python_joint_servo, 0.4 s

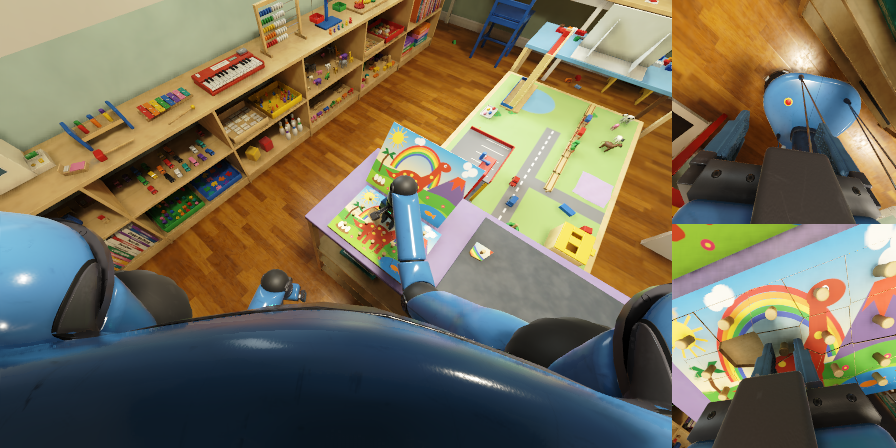R joints -9 14 91 0 -105 51, 513 -150 815, 0 0 -100, -68 -73 0, 28. L joints -11 -34 119 0 -84 11, 216 190 726, 0 0 -100, 0 -100 0, 94. Torso joints 674. Base. Camera 93 7 1580, 46 5 -89, 11 -99 0
right.servo_j([-0.150, 0.236, 1.591, -0.002, -1.825, 0.897])
right.gripper.move(0.028)
left.servo_j([-0.187, -0.600, 2.073, 0.000, -1.472, 0.187])
left.gripper.move(0.094)
torso.move(0.674)
base.move(0.000, 0.000, 0.000)

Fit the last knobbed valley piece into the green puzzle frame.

right.servo_j([-0.088, 0.226, 1.677, -0.002, -1.906, 0.752])
left.servo_j([-0.190, -0.600, 2.073, 0.000, -1.473, 0.190])
